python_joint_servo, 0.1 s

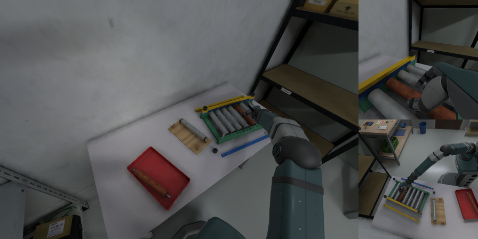R joints -28 63 61 5 51, 754 415 72, 11 59 -80, 98 -17 1, 19, tips 15 23 124, 16 71 126, 7 44 74. Torso joints 543. Base. Head 48 49. Camera -8 231 742, 44 49 -75, 74 -67 0
arm.servo_j([-0.494, 1.099, 1.070, 0.088, 0.887])
arm.gripper.move(0.019)
arm.move_thumb(0.015, 0.023, 0.124)
arm.move_index(0.016, 0.071, 0.126)
arm.move_middle(0.007, 0.044, 0.074)
torso.move(0.543)
base.move(0.000, 0.000, 0.000)
head.move(0.836, 0.853)

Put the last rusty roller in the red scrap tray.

arm.servo_j([-0.493, 1.123, 1.061, 0.073, 0.886])
arm.move_thumb(0.015, 0.024, 0.124)
arm.move_index(0.016, 0.070, 0.126)
arm.move_middle(0.006, 0.044, 0.074)
